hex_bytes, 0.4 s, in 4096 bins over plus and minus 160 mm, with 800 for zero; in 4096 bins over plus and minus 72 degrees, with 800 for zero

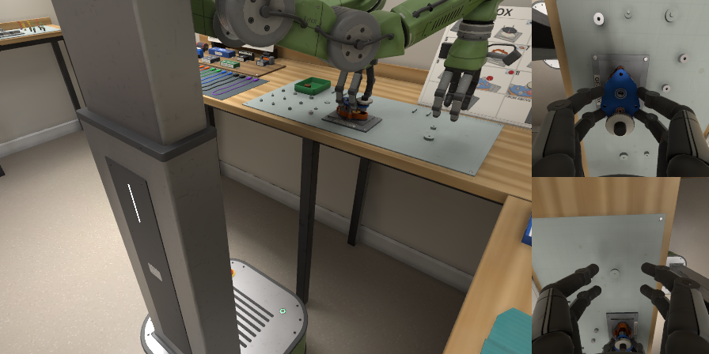R 413 297 715, 0 100 0, -65 0 -76, 59, tips 18 -38 147, 18 38 146, -18 38 146, -18 -38 147. L 231 335 869, 1 100 1, 65 -1 76, 42, tips 18 29 146, 18 -29 146, -18 -28 146, -18 28 146. Base. Camera 1246, -1 55 83, 100 2 0

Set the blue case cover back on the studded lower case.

80080080080080080087C8008008008008008008008008008008008008007FA82F800800800C87800800800800800800800800800800800800800800800
